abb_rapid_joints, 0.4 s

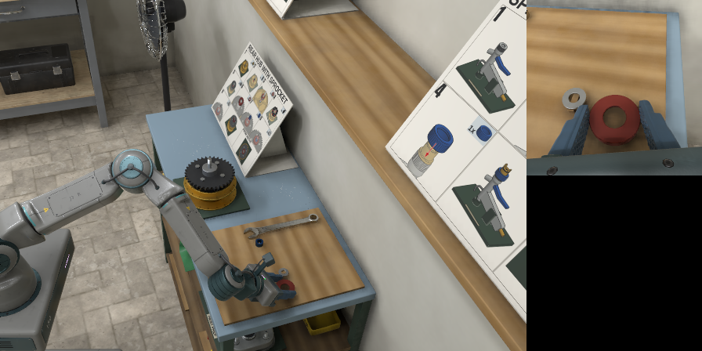R joints -29 69 -59 91 -54 -66 -110, 773 24 857, 68 41 -60, 52 -85 1, 52. Torso joints 483. Base. Camera 639 -905 2067, 5 75 -66, 100 -3 4
MoveAbsJ [-29.2,69.5,-59.2,90.8,-53.7,-66.4,-110.3], vmax, fine, tool0;
g_MoveTo 52.3;
Set_torso [482.9];
Set_base [0.0,0.0,0.0];

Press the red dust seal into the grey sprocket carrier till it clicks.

MoveAbsJ [-36.1,64.0,-62.4,97.0,-56.3,-65.9,-108.6], vmax, fine, tool0;
g_MoveTo 42.5;
